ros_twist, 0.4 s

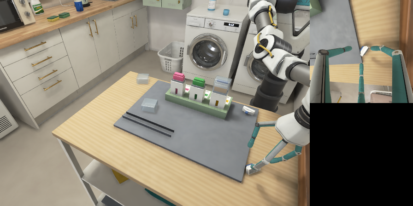R 690 22 72, -4 -23 -97, 61 77 -21, 72, tips 0 -42 200, 36 21 200, -37 21 199. Base. Camera 1164 -42 601, -63 -44 -64, -56 83 -3

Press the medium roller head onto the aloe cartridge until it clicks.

twist: {linear: {x: -0.001, y: -0.002, z: -0.001}, angular: {x: 0.00, y: 0.00, z: 0.00}}
gripper: {position: 0.072}
thumb: {thumb_x: 0.000, thumb_y: 0.000, thumb_z: 0.000}
index: {index_x: 0.000, index_y: 0.000, index_z: 0.000}
middle: {middle_x: 0.000, middle_y: 0.000, middle_z: 0.000}
cmd_vel: {linear: {x: 0.000, y: 0.000}, angular: {z: 0.000}}
